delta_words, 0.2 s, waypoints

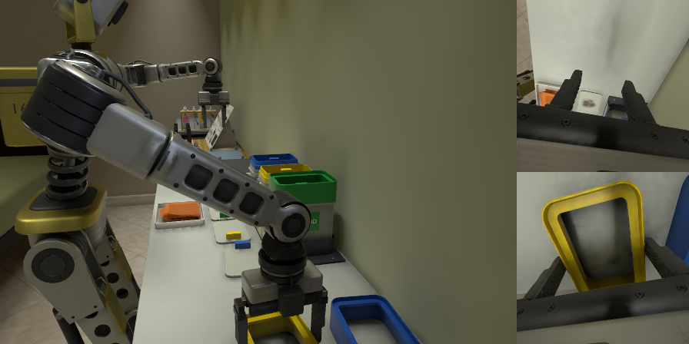R 35 408 478, 0 100 0, 95 0 31, 110. L -164 205 1377, 0 100 0, 98 0 22, 58. Base. Camera 457, 0 27 96, 100 0 0

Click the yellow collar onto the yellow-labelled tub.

R down 13 L right 0
